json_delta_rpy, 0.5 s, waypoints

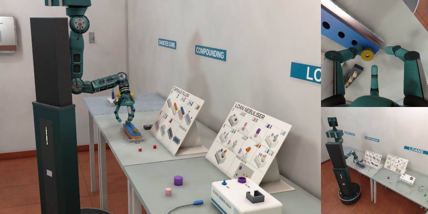R 238 -194 67, 0 0 -100, 46 89 0, 61, tips 0 -41 152, 32 19 152, -33 19 152. Base. Camera -1305 -1664 655, 76 60 -23, 62 -78 0

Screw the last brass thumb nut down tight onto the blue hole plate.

{"arm": {"position": {"x": 5.3, "y": 50.6, "z": -0.1}, "rotation": {"roll": 0.0, "pitch": 0.0, "yaw": 0.5}, "grip": 0.61, "thumb": {"thumb_x": 0.0, "thumb_y": -11.3, "thumb_z": 0.9}, "index": {"index_x": 14.0, "index_y": 8.0, "index_z": 1.0}, "middle": {"middle_x": -13.0, "middle_y": 8.0, "middle_z": 1.0}}}
